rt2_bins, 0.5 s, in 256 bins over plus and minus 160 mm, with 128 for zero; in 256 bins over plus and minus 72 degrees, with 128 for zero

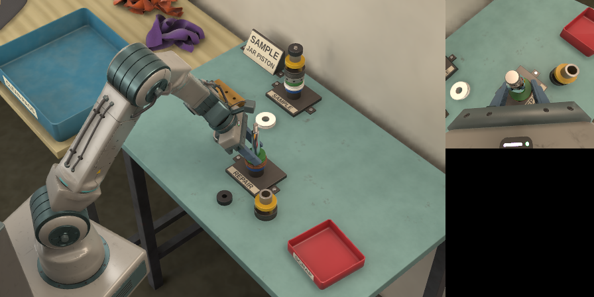R 537 -196 86, 28 -51 -81, -88 -47 -1, 47. Camera -535 -871 1455, 55 40 -73, 55 -83 -4

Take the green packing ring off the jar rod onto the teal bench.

0 127 129 178 128 128 128 168
